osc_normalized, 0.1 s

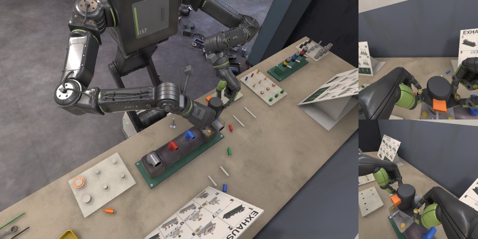R 525 -43 215, -23 38 -90, 87 50 -1, 3, tips 15 34 125, 16 59 126, 7 44 67, -10 41 60, -21 40 54. L 520 58 214, 22 -38 -90, -87 -49 0, 3, tips 13 -34 124, 16 -59 126, 6 -44 66, -10 -41 58, -21 -40 53. Base. Camera 769 -378 821, -40 35 -85, 58 81 6

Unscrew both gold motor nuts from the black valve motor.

[-0.003, 0.001, 0.002, 0.000, 0.000, 0.000, 0.88, 0.001, -0.015, 0.002, -0.006, 0.015, 0.001, 0.000, 0.000, 0.000, 0.000, 0.000, 0.000, 0.000, 0.000, 0.000, -0.002, 0.001, 0.001, 0.000, 0.000, 0.000, 0.87, 0.003, 0.014, 0.000, 0.001, -0.020, 0.001, 0.000, 0.000, 0.000, 0.000, 0.000, 0.000, 0.000, 0.000, 0.000, 0.000, 0.000, 0.000]
